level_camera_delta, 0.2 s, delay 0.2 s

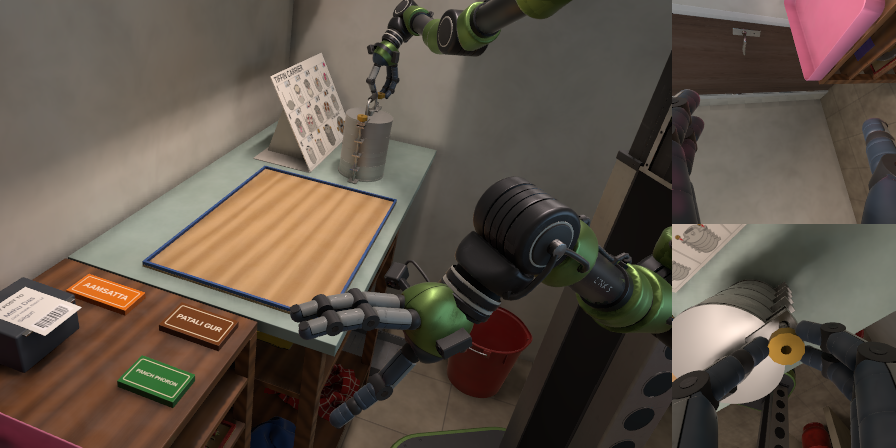R 187 431 1596, 0 100 0, 76 0 65, 20, tips 0 -19 145, 12 18 146, -12 19 146. L 37 370 368, -87 34 -36, 31 94 13, 126, tips 0 75 145, 12 -74 147, -12 -74 147. Base. Camera 663, 6 49 87, 99 -12 0

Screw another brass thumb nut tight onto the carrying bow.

R496509501500500500485t500511496i500491497m500489496 L500500500 B500500500
